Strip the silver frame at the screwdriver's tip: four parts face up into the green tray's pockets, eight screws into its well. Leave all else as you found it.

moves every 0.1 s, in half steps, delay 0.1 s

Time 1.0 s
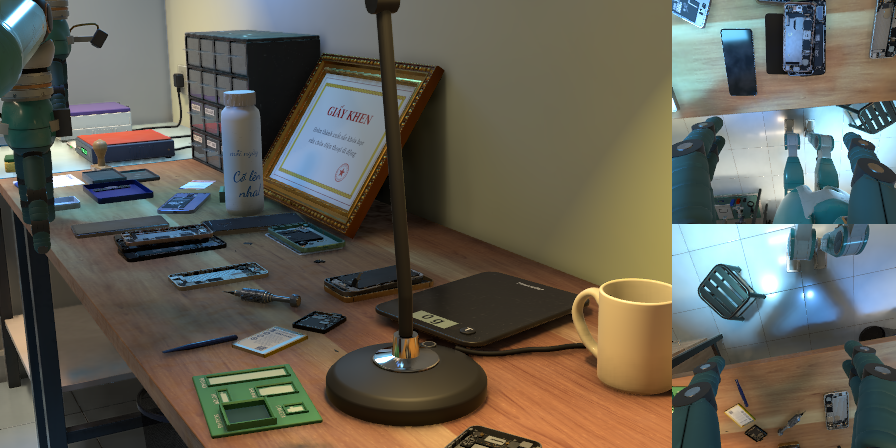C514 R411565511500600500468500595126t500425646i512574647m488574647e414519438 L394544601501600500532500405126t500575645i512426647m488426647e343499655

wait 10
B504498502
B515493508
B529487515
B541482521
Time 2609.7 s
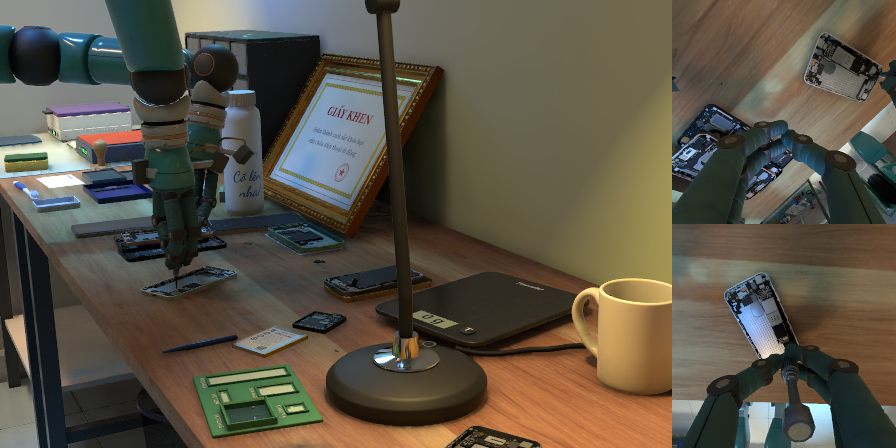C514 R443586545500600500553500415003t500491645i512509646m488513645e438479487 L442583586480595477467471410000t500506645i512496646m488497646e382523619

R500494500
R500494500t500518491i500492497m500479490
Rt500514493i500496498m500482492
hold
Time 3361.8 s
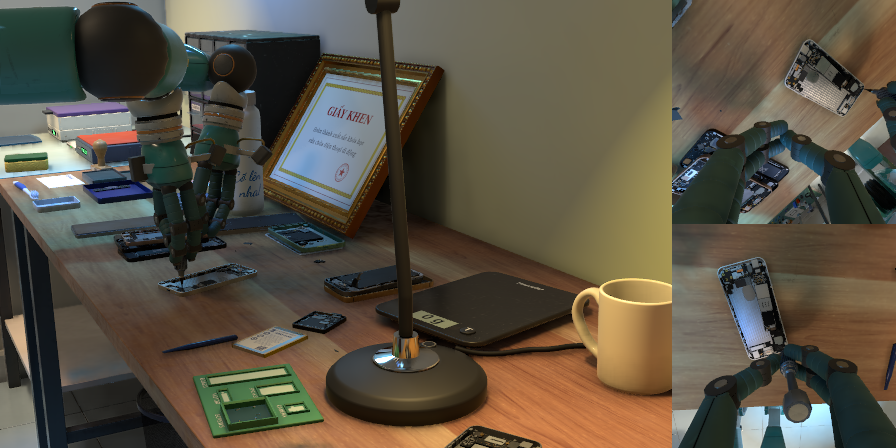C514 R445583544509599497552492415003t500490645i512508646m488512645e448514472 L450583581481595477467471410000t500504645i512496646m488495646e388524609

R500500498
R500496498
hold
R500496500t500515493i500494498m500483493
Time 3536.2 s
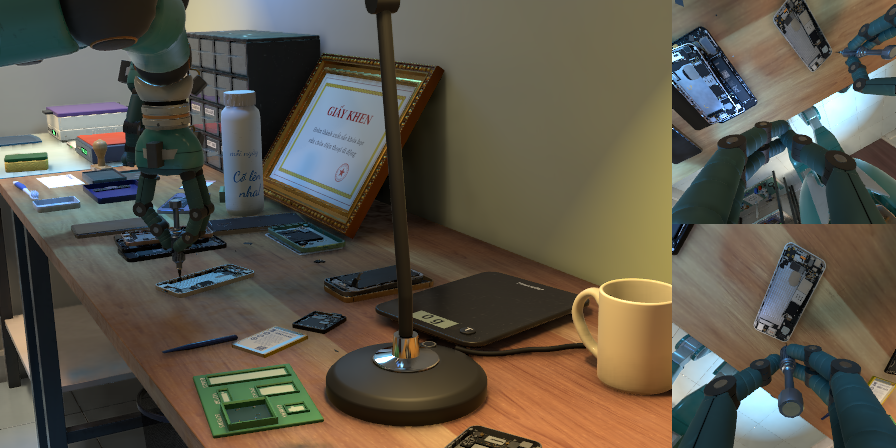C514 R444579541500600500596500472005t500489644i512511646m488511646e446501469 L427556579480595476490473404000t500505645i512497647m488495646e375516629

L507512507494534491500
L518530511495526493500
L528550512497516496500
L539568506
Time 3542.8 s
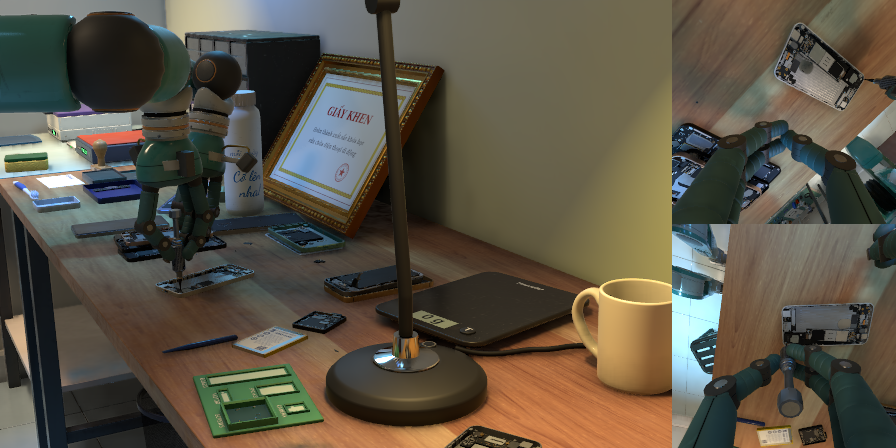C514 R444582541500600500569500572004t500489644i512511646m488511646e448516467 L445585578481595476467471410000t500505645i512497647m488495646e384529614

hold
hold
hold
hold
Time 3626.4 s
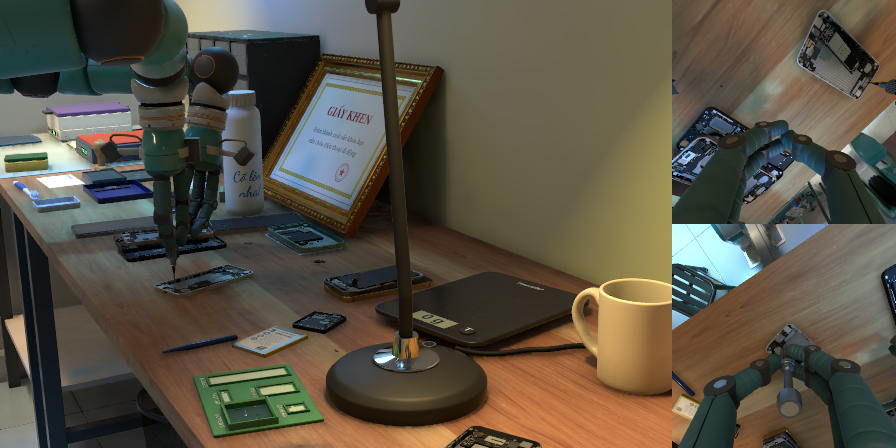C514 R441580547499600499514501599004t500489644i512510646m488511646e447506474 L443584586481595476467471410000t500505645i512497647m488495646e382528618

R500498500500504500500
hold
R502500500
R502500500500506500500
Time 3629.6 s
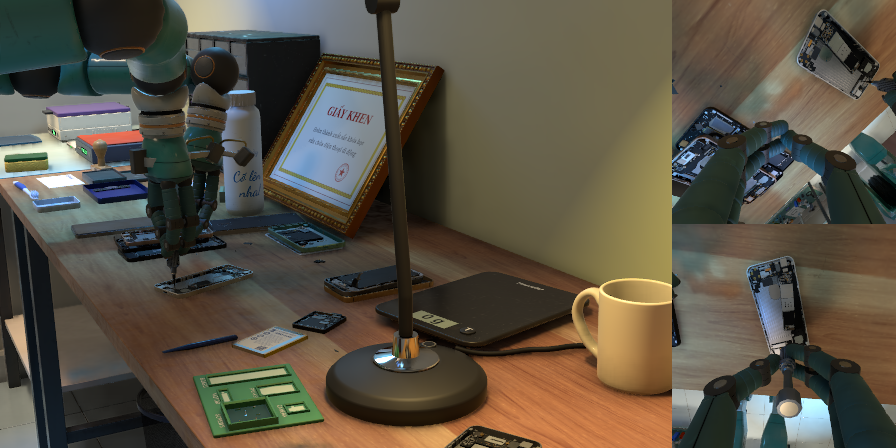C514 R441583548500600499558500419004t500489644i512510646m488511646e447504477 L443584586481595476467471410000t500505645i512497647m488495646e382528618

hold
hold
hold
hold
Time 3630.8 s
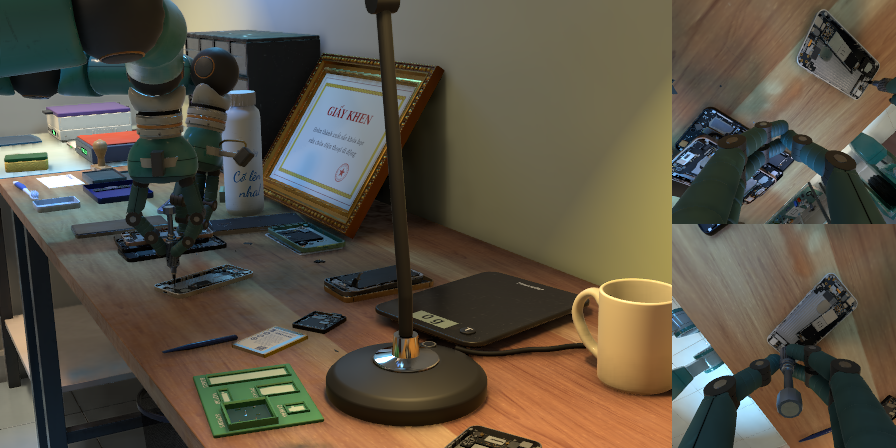C514 R441583548500600500597500523004t500489644i512510646m488511646e447505476 L443584586481595476467471410000t500505645i512497647m488495646e382528618

R501504496500388502500
R501504496500390500500
R501504496498390500500e500500500
R503506495498390500500
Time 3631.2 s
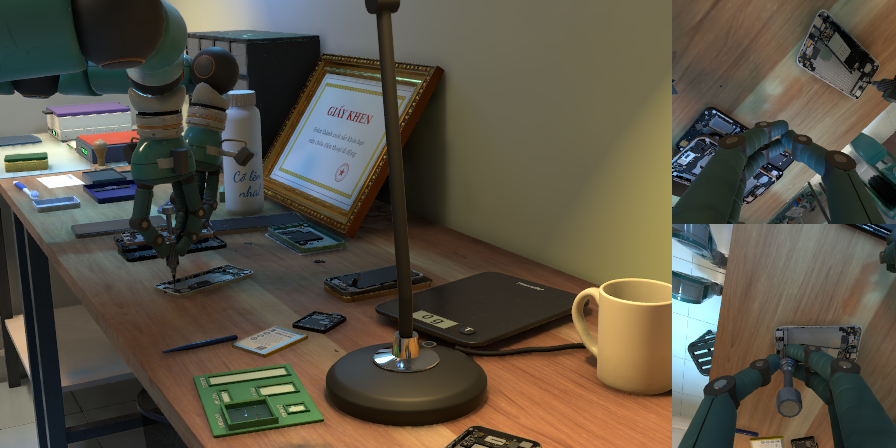C514 R441582547500600500551500586004t500489644i512510646m488511646e447506475 L443584586481595476467471410000t500505645i512497647m488495646e382528618

R504506497500390500500
R504504497500396500500
R502504498498434500500
R502506498498474500500
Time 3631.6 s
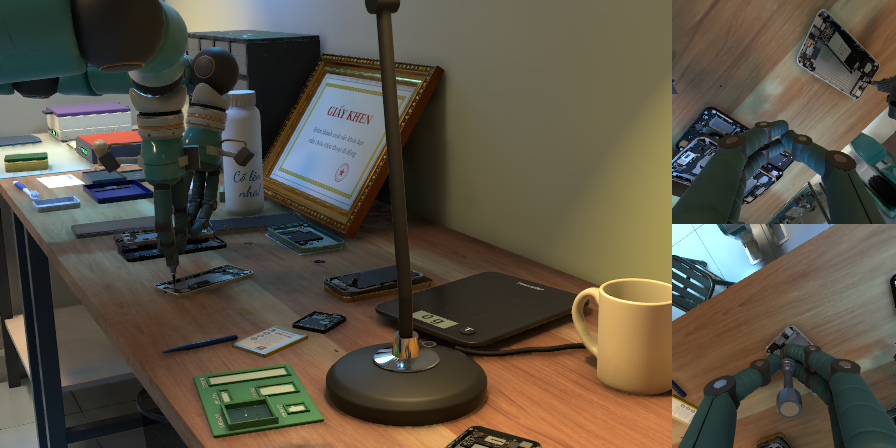C514 R442582547500600500486500599004t500489644i512510646m488511646e447507474 L443584585481595476467471410000t500505645i512497647m488495646e382528618

hold
hold
hold
hold
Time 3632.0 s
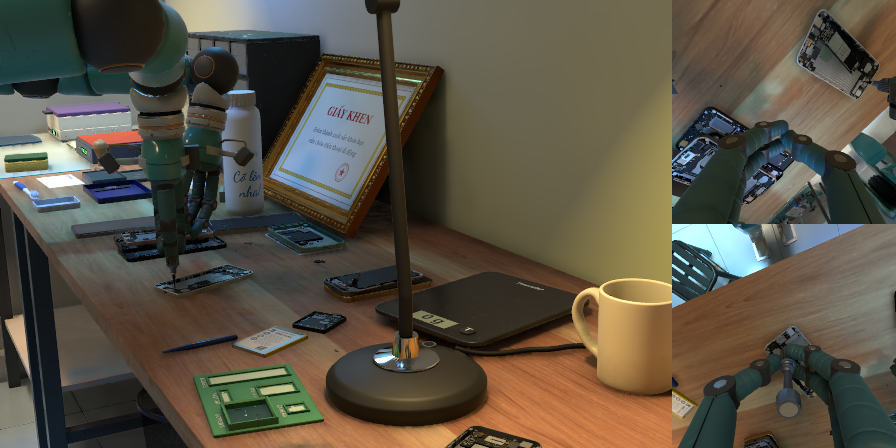C514 R442582547500600500484500599004t500489644i512510646m488511646e447507474 L443584585481595476467471410000t500505645i512497647m488495646e382528618

hold
hold
hold
hold
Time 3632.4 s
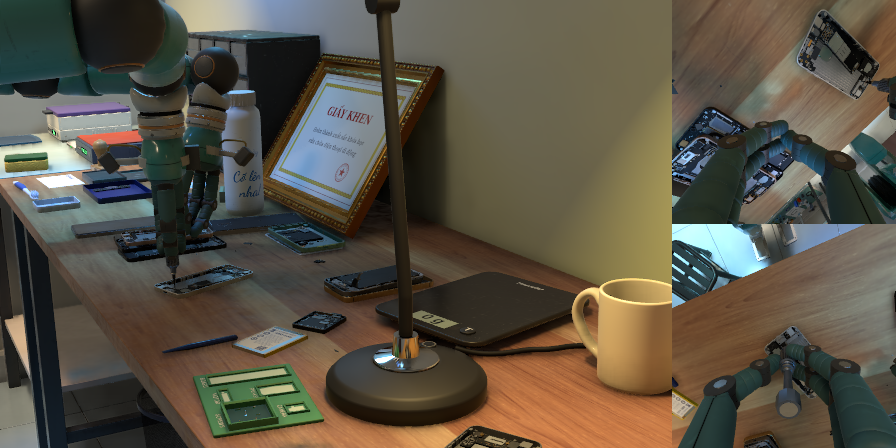C514 R442582547500600500484500599004t500489644i512510646m488511646e447507474 L443584585481595476467471410000t500505645i512497647m488495646e382528618

hold
hold
hold
R502504500500468502500e500498500
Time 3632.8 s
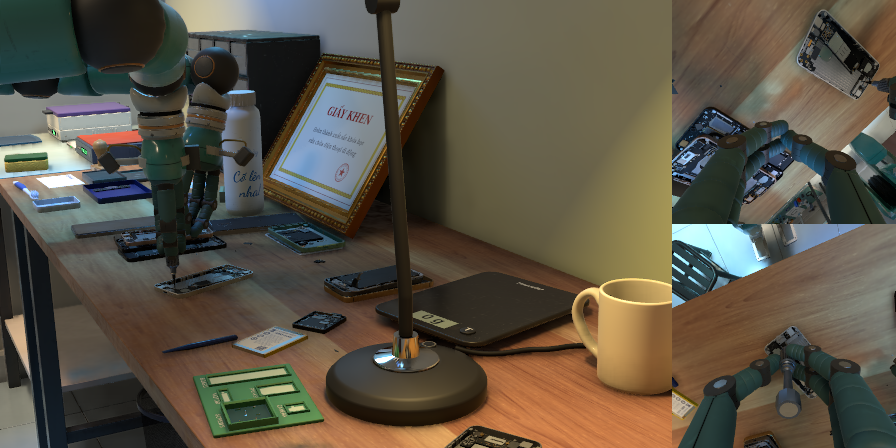C514 R442582547500600500484500599004t500489644i512510646m488511646e447507474 L443584586481595476467471410000t500505645i512497647m488495646e382528618

R502504500498436502500
R502504500498412500500
R502504500500398500500e500502500
R502504500500390500500
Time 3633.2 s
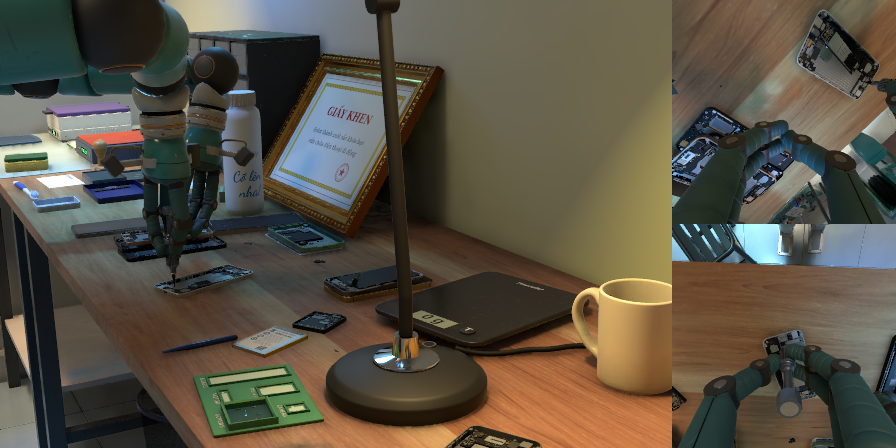C514 R442582547500600500432500573004t500489644i512510646m488511646e447507474 L443584586481595476467471410000t500505645i512497647m488495646e382528618

R502504500498388500500
R502504502498388500500e500504502
R502504502500390500500
R500504502500390500500
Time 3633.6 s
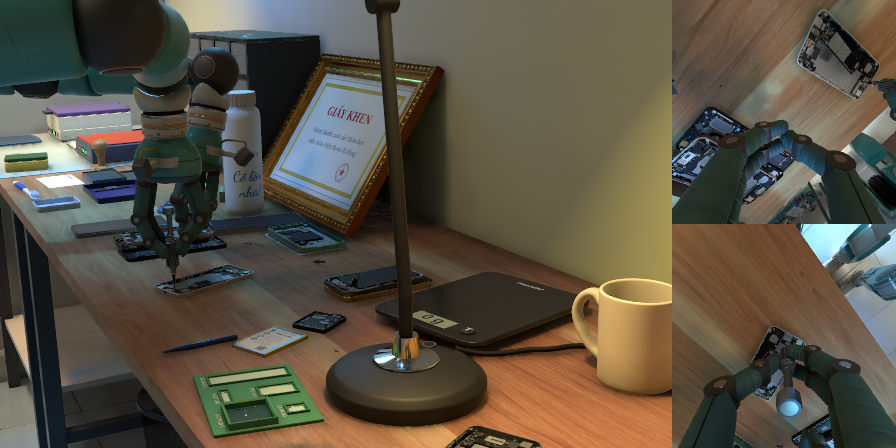C514 R442582547500600500400500501004t500489644i512510646m488511646e447508474 L443584586481595476467471410000t500505645i512497647m488495646e382528618

R500504502498390500500e500506502
R501504504498390500500
R498504502498388500500e500502502
R498504502500388500500
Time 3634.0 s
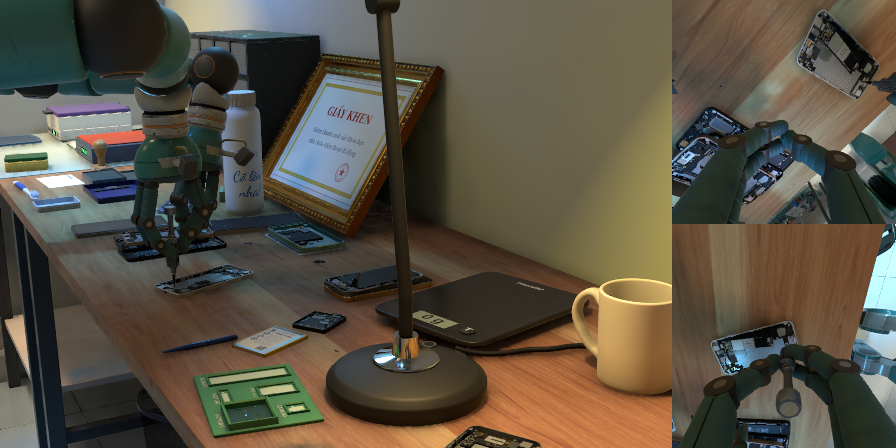C514 R442582548500600500423500436004t500489644i512510646m488511646e447509475 L443584586481595476467471410000t500505645i512497647m488495646e382528618

R498504502500396500500
R498504500500434500500e500502500
hold
hold
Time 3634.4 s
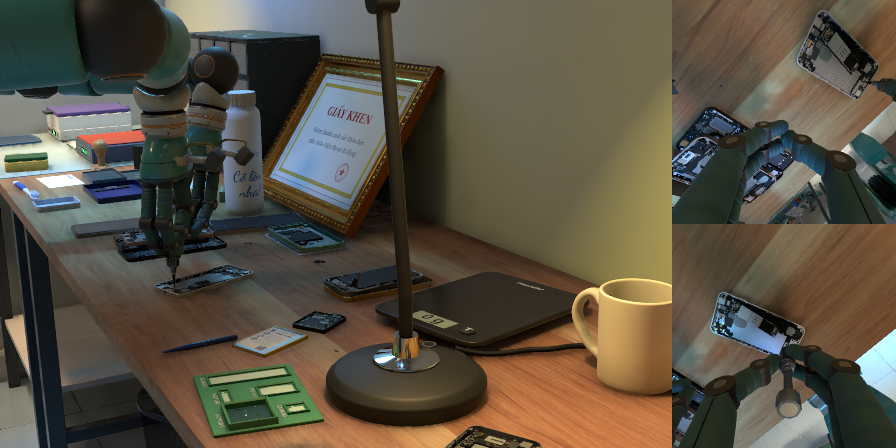C514 R442582548500600500472500404004t500489644i512510646m488511646e447509475 L443583586481595476467471410000t500505645i512497647m488495646e382528618

hold
hold
hold
hold
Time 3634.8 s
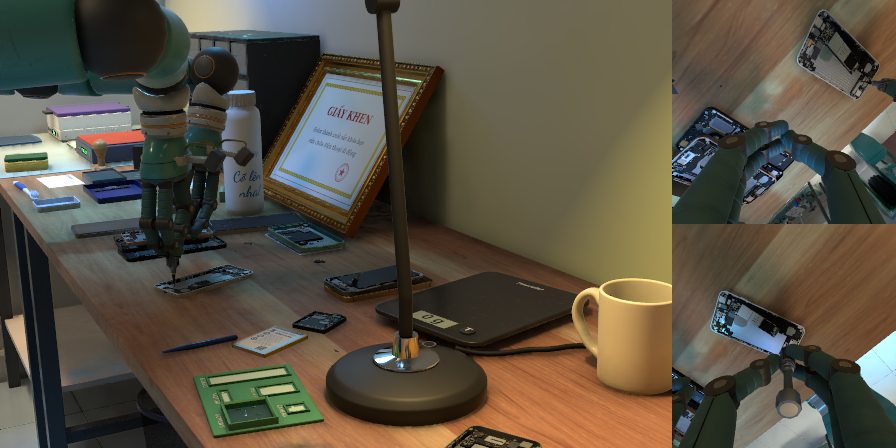C514 R442582548500600500472500404004t500489644i512510646m488511646e447509475 L443584586481595476467471410000t500505645i512497647m488495646e382528618

hold
hold
hold
hold
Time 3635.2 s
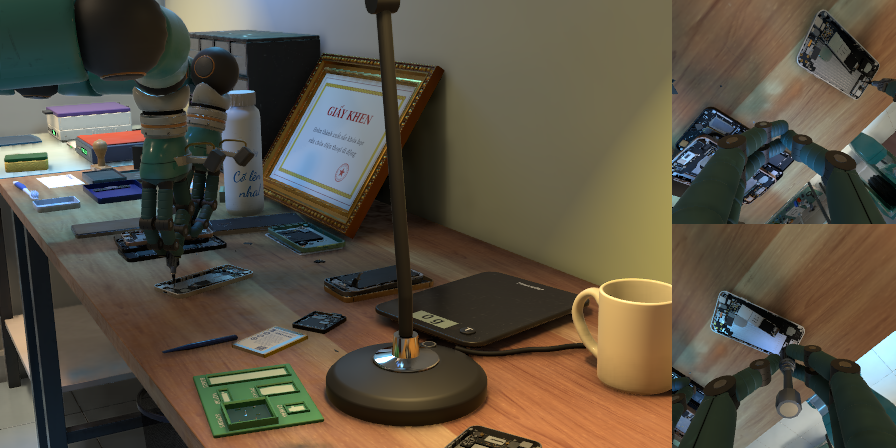C514 R442582548500600500472500404004t500489644i512510646m488511646e447509475 L443584586481595476467471410000t500505645i512497647m488495646e382528618

hold
hold
R500500500
R500496500
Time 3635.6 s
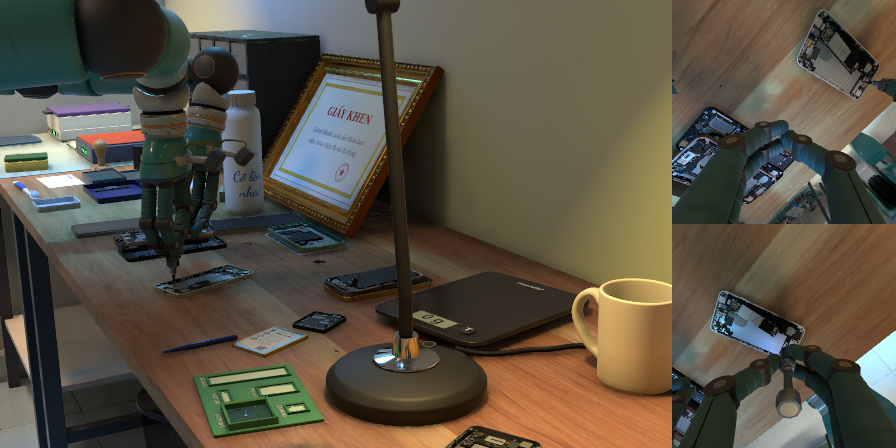C514 R442582548500600500472500404004t500489644i512510646m488511646e447509475 L443584586481595476467471410000t500505645i512497647m488495646e382528618

R500496500
R500496500500498500500
R500500500
R502502500
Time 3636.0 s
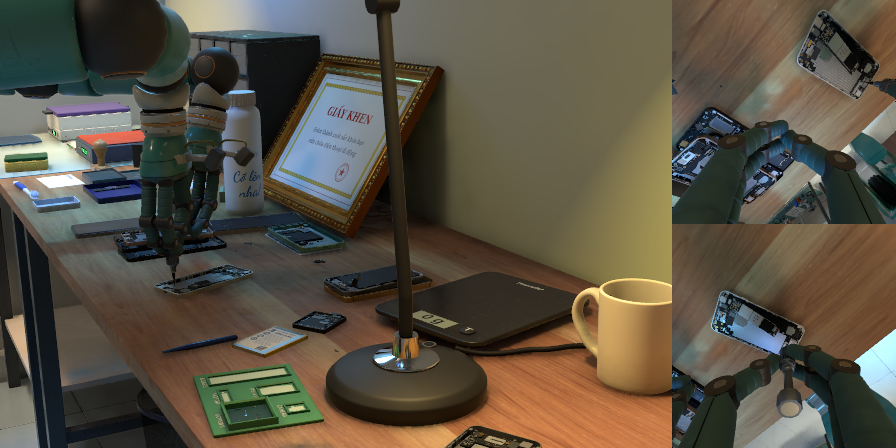C514 R442582548500600500473500404004t500489644i512510646m488511646e447509475 L443584586481595476467471410000t500505645i512497647m488495646e382528618

R500504500
R500504500
R500504500
R500504500
hold
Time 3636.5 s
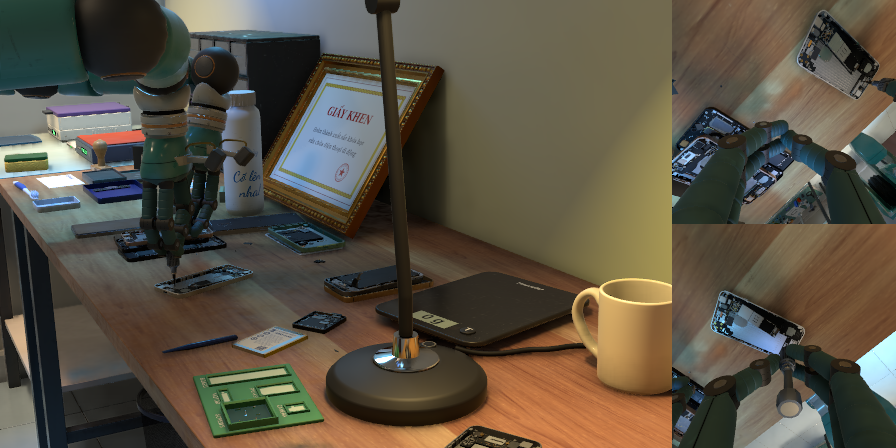C514 R442582548500600500473500404004t500489644i512510646m488511646e447509475 L443584586481595476467471410000t500505645i512497647m488495646e382528618

hold
hold
hold
hold
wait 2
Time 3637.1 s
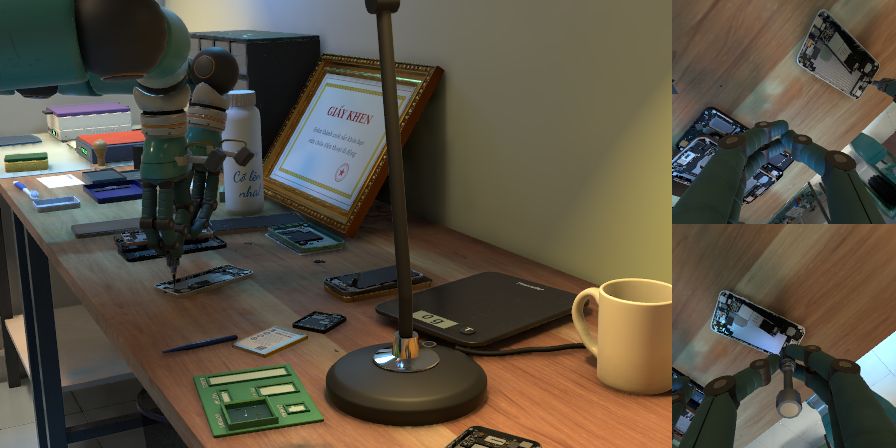C514 R442582548500600500473500404004t500489644i512510646m488511646e447509475 L443584586481595476467471410000t500505645i512497647m488495646e382528618

R500500500
R500496498
hold
hold
R500500500
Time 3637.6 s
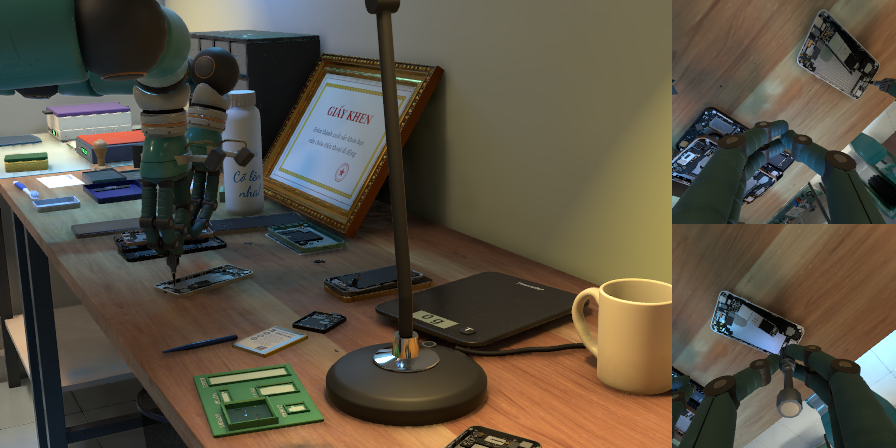C514 R442582548500600500473500404004t500489644i512510646m488511646e447509475 L443584586481595476467471410000t500505645i512497647m488495646e382528618

R500502500
R500504500
R500504500
R500504500
R500506500
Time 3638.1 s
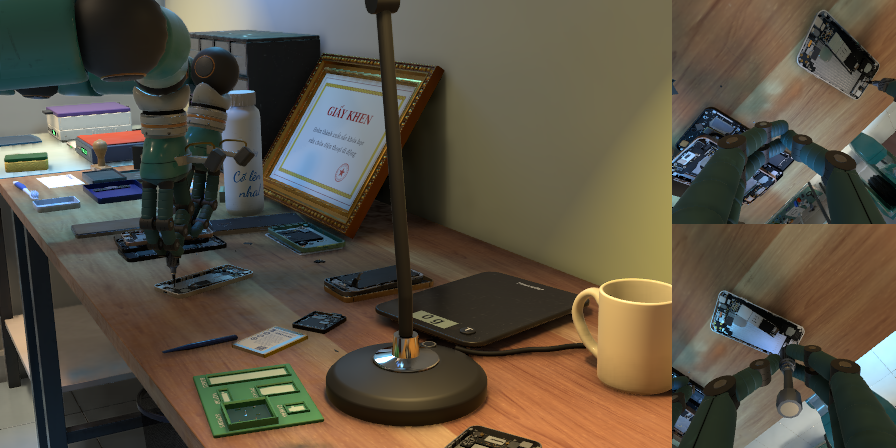C514 R442582548500600500473500404004t500489644i512510646m488511646e447509475 L443584586481595476467471410000t500505645i512497647m488495646e382528618

hold
hold
hold
hold
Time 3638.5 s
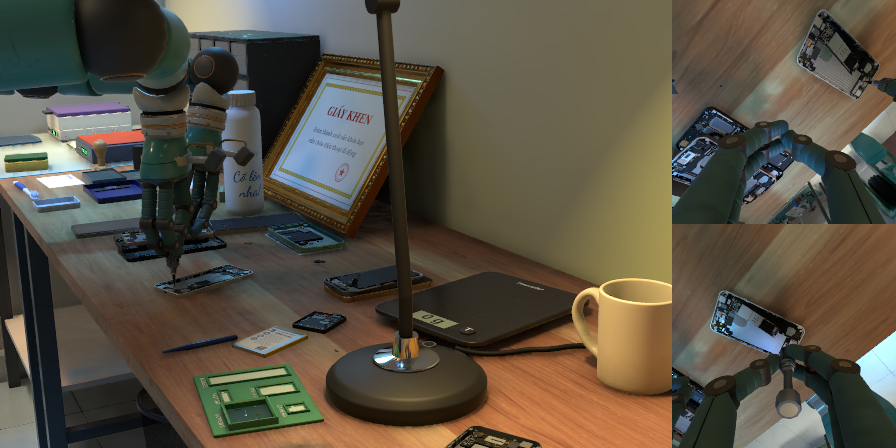C514 R442582548500600500473500404004t500489644i512510646m488511646e447509475 L443584586481595476467471410000t500505645i512497647m488495646e382528618

hold
hold
hold
hold
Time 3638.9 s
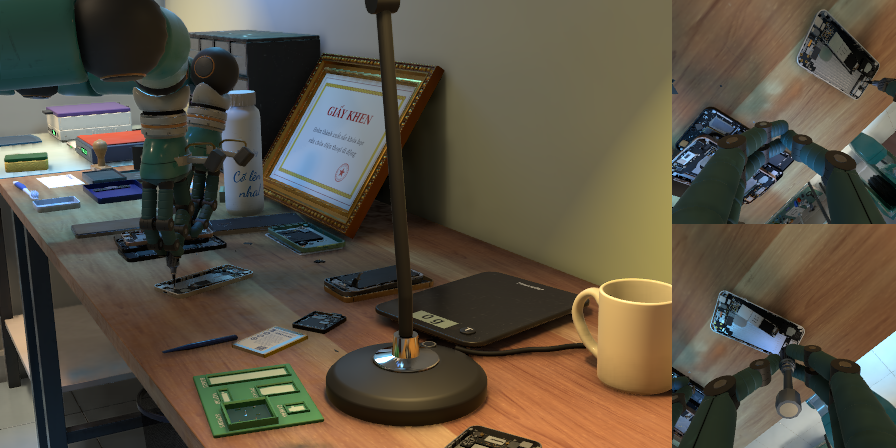C514 R442582548500600500473500404004t500489644i512510646m488511646e447509475 L443584586481595476467471410000t500505645i512497647m488495646e382528618

hold
hold
hold
R500500500
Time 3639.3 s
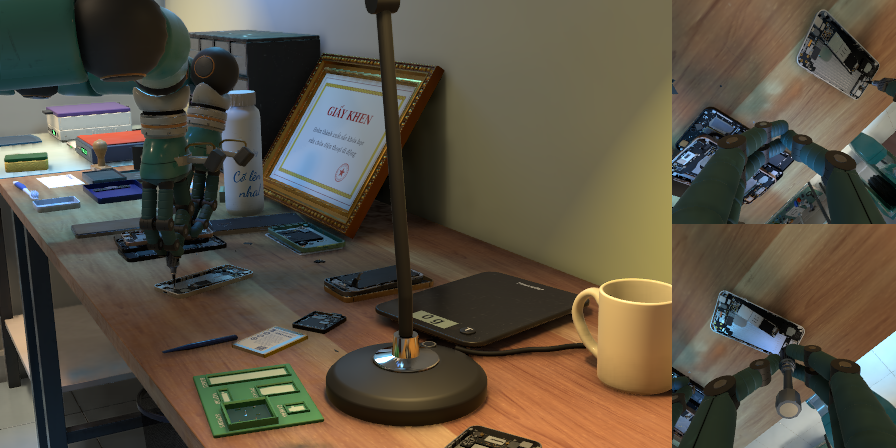C514 R442582548500600500473500404004t500489644i512510646m488511646e447509475 L443584585481595476467471410000t500505645i512497647m488495646e382528618

R500496500
R500496500
hold
R500500500
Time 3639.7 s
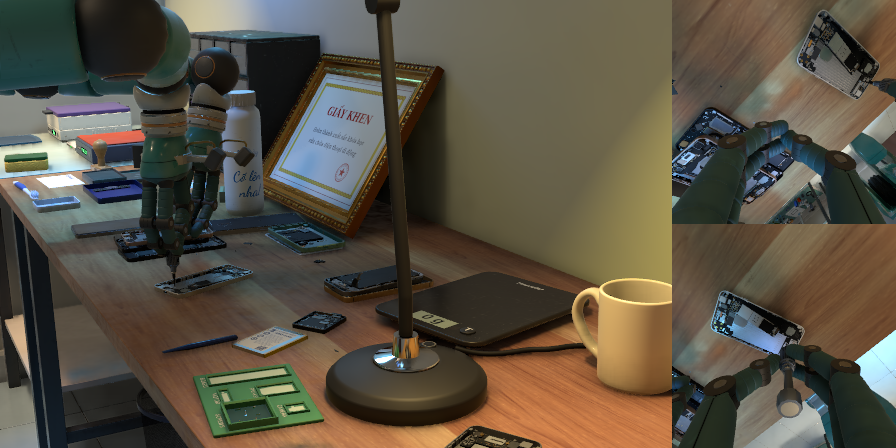C514 R442582548500600500473500404004t500489644i512510646m488511646e447509475 L443584586481595476467471410000t500505645i512497647m488495646e382528618

hold
R500504500
R500506500
hold
R500504500
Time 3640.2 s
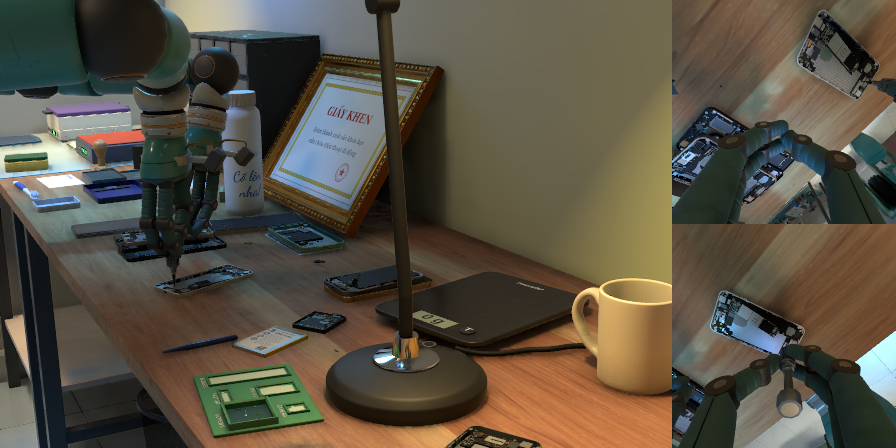C514 R442582548500600500473500404004t500489644i512510646m488511646e447509475 L443584586481595476467471410000t500505645i512497647m488495646e382528618

hold
hold
hold
hold
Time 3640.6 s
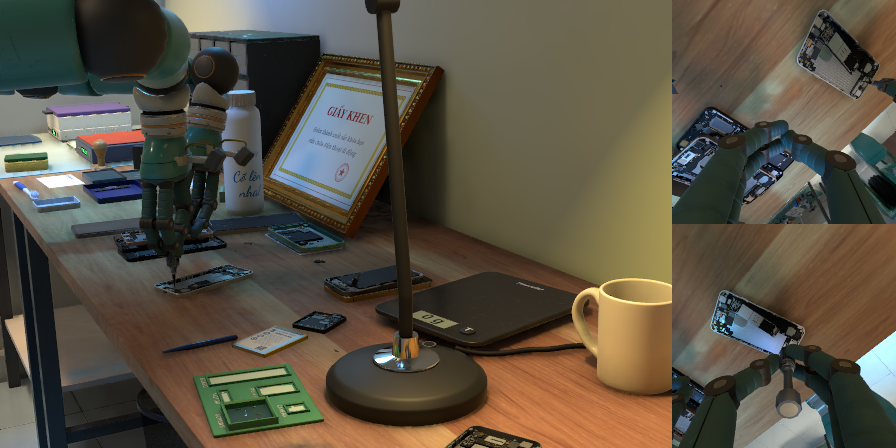C514 R442582548500600500473500404004t500489644i512510646m488511646e447509475 L443584586481595476467471410000t500505645i512497647m488495646e382528618

hold
hold
hold
hold
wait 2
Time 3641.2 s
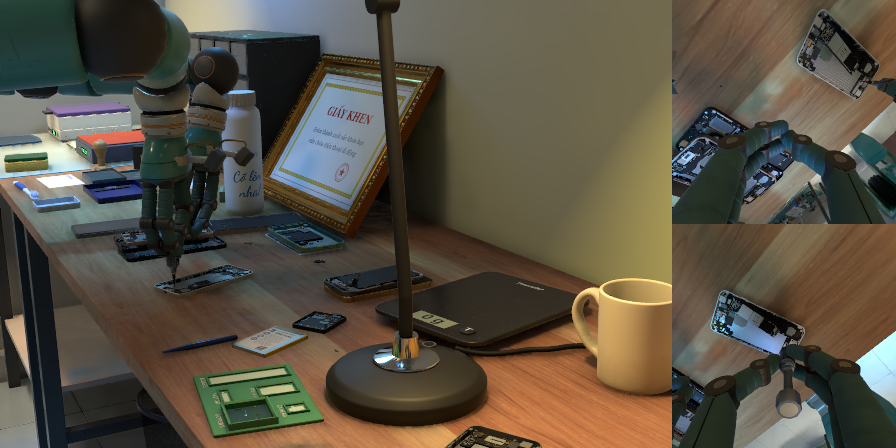C514 R442582548500600500473500404004t500489644i512510646m488511646e447509475 L443584586481595476467471410000t500505645i512497647m488495646e382528618

hold
hold
hold
R500500500
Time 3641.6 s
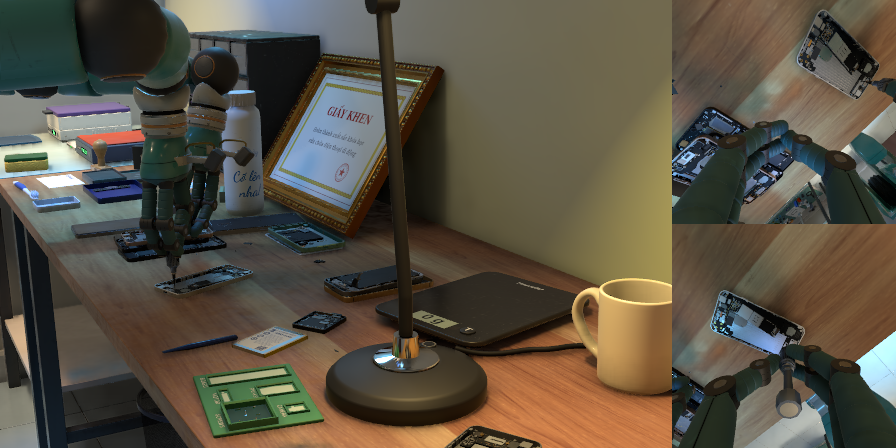C514 R442582548500600500473500404004t500489644i512510646m488511646e447509475 L443584586481595476467471410000t500505645i512497647m488495646e382528618

hold
R500496500
R500492500
R500488500
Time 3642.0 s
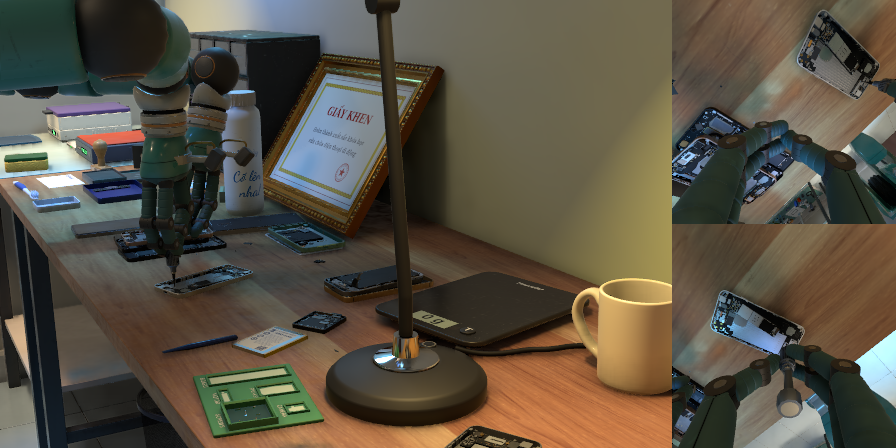C514 R442582548500600500473500404004t500489644i512510646m488511646e447509475 L443584586481595476467471410000t500505645i512497647m488495646e382528618

R500488500500508500500
R502492500500542500500e498486502
R502496498500580500500
R504500497500600500500
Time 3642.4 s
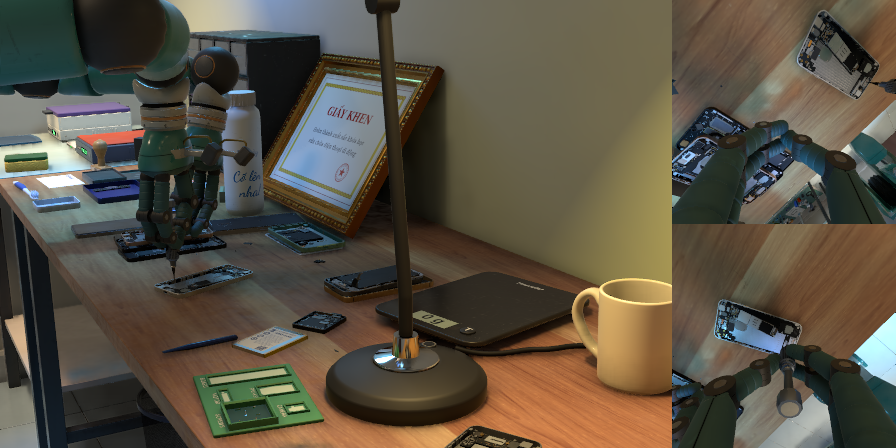C514 R442580548500600500453500412004t500489644i512510646m488511646e447507475 L443583586481595476467471410000t500505645i512497647m488495646e382528618

R502500498500604500500
R502500498500602500500e500494498
R502500498500602500500
R502500498500604500500
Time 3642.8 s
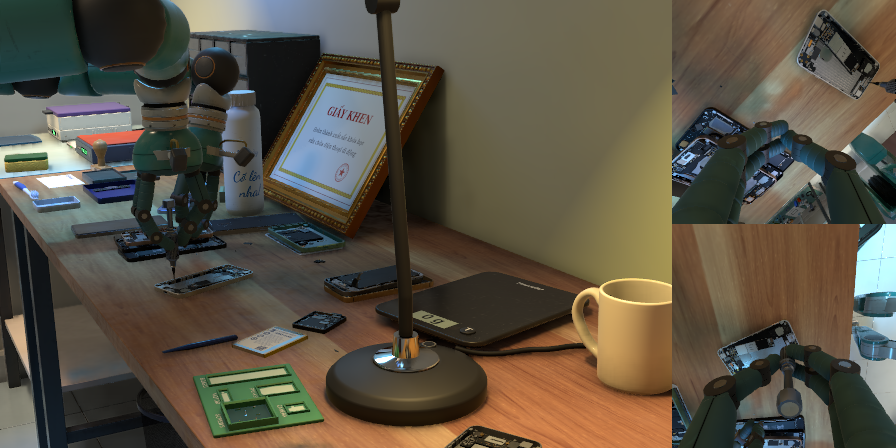C514 R443580548500600500405500468004t500489644i512510646m488511646e447507475 L443584585481595476467471410000t500505645i512497647m488495646e382528618

R499500496500604500500e500494498
R499500496500602500500
R499498496500602500500
R498500498500604500500e500496498
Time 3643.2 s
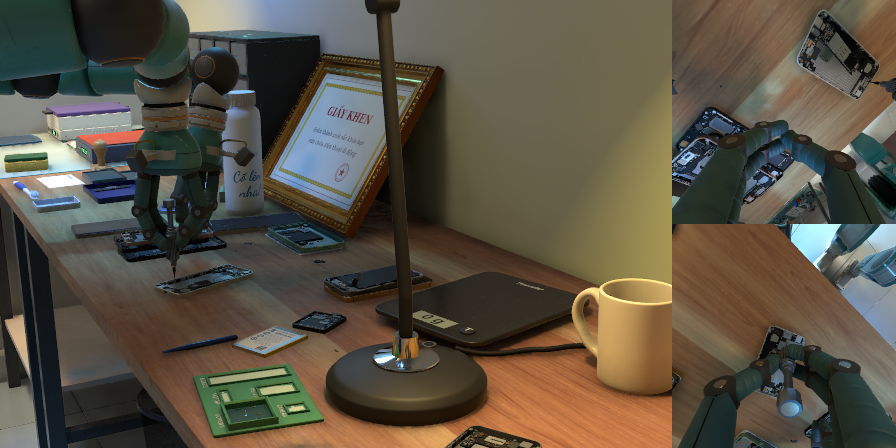C514 R443580547500600500409500542004t500489644i512510646m488511646e447506474 L443584586481595476467471410000t500505645i512497647m488495646e382528618

R496500499500604500500
R496500499500604500500e498490502
R498500498500604500500
R498500500502602500500
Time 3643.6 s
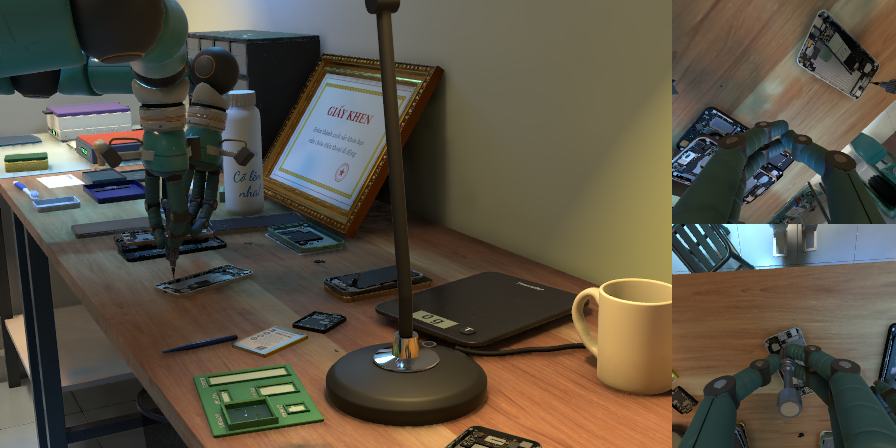C514 R442580547500600499464500593004t500489644i512510646m488511646e447505474 L443583586481595476467471410000t500505645i512497647m488495646e382528618

R496500501500596500500
R498498500500562500500
hold
hold
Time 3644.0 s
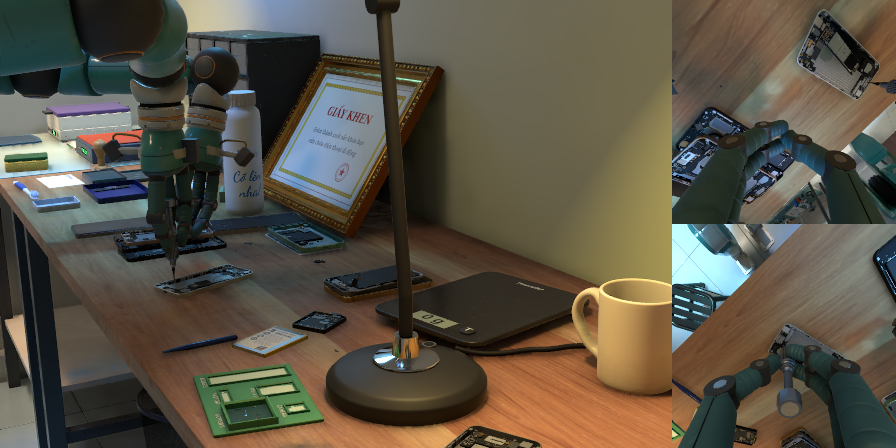C514 R441580547500600500518500598004t500489644i512510646m488511646e447504474 L443584586481595476467471410000t500505645i512497647m488495646e382528618

hold
R500500500500544500500e499490504
R498500500500588500500
R496500503500604500500
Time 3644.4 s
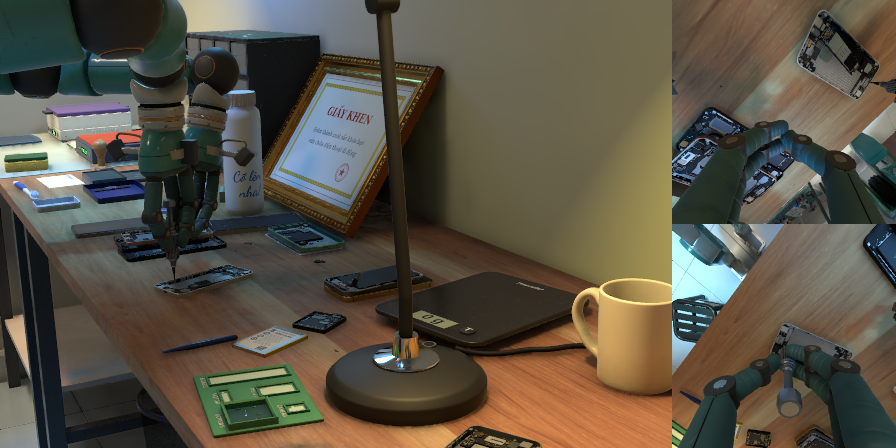C514 R441580547500600500547501588004t500489644i512510646m488511646e447503475 L443584586480595476467471410000t500505645i512497647m488495646e382528618

R498500502500604500500
R498500502500606500500e499492504
R499500504500606498500
R499498504500606498500
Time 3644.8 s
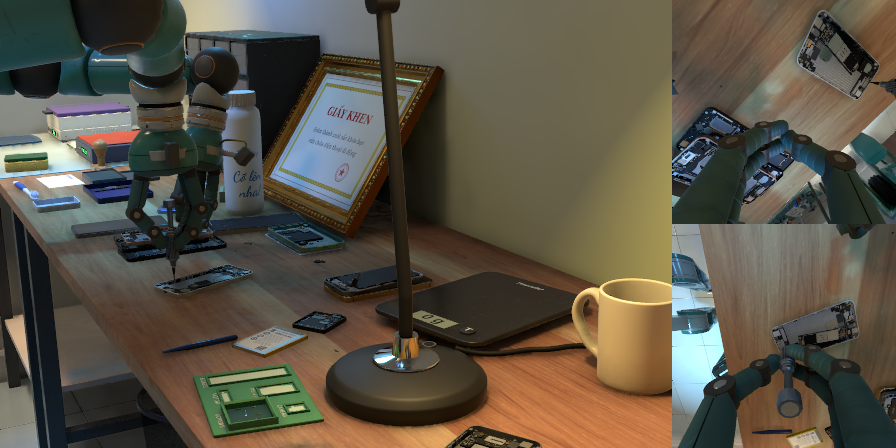C514 R441580547500600500595500530004t500489644i512510646m488511646e446502476 L443584586481595476467471410000t500505645i512497647m488495646e382528618

R500500502500606500500e499492504
R502500502502606500500
R503500504502606500500
R503498504500606500500e498492502
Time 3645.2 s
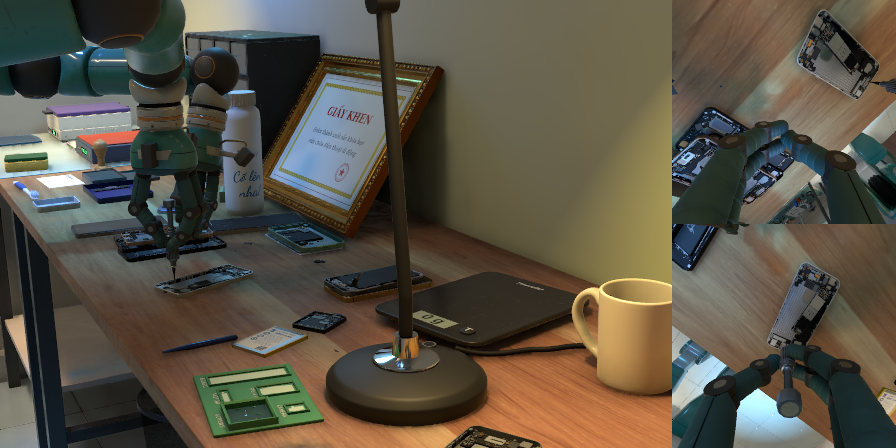C514 R441580548500600500593500463004t500489644i512510646m488511646e446501476 L443584586481595476467471410000t500505645i512497647m488495646e382528618

R501500504500600500500
R500506502500562500500
R500512500500524500500
R500512500
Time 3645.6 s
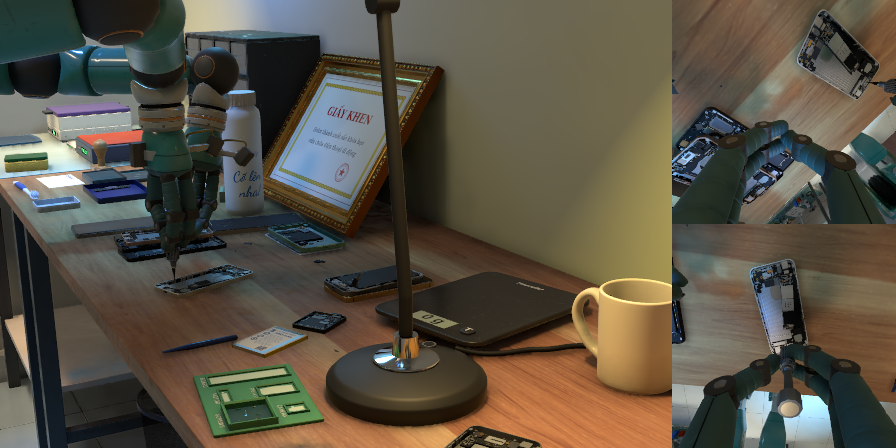C514 R441581548500600500557500418004t500489644i512510646m488511646e446501477 L443584586481595476467471410000t500505645i512497647m488495646e382528618

R500508500
R500506500
R500504500
R500504500
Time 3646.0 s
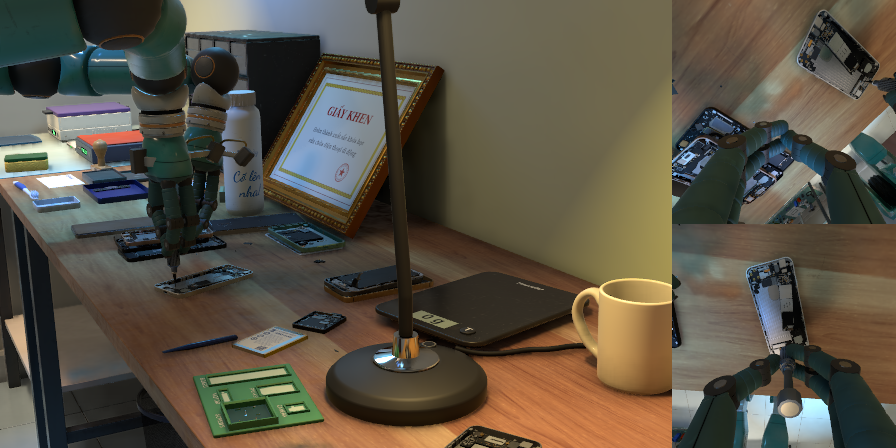C514 R441582548500600500557500418004t500489644i512510646m488511646e446501477 L443584586481595476467471410000t500505645i512497647m488495646e382528618

R500504500
hold
hold
hold
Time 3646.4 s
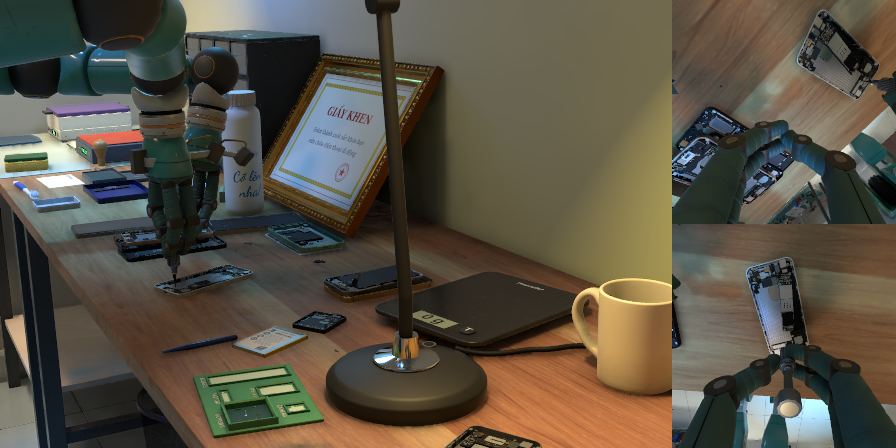C514 R441583548500600500557500418004t500489644i512510646m488511646e446502477 L443584586481595476467471410000t500505645i512497647m488495646e382528618

hold
hold
hold
hold
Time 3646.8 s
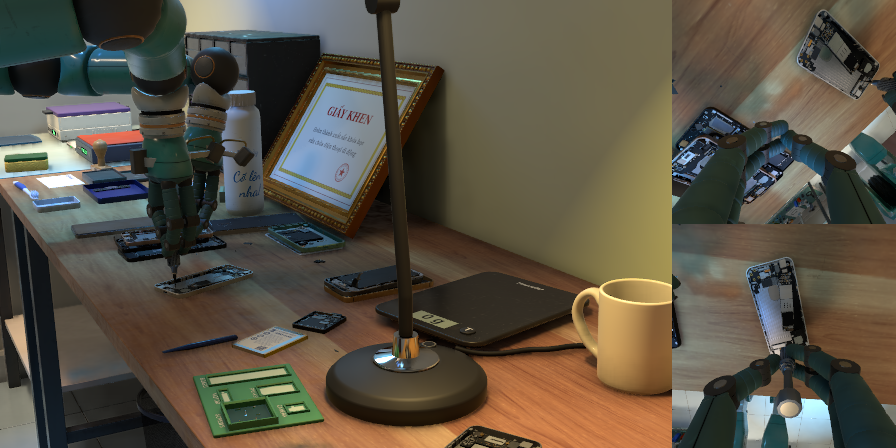C514 R441583548500600500557500418004t500489644i512510646m488511646e446502477 L443584586481595476467471410000t500505645i512497647m488495646e382528618

hold
hold
hold
hold
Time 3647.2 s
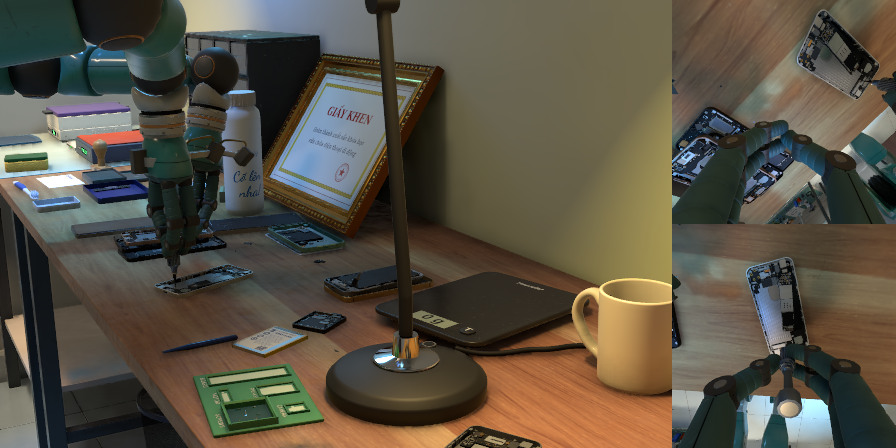C514 R441583548500600500557500418004t500489644i512510646m488511646e446502477 L443584586481595476467471410000t500505645i512497647m488495646e382528618

R500500500
R500496500
R500496500
hold
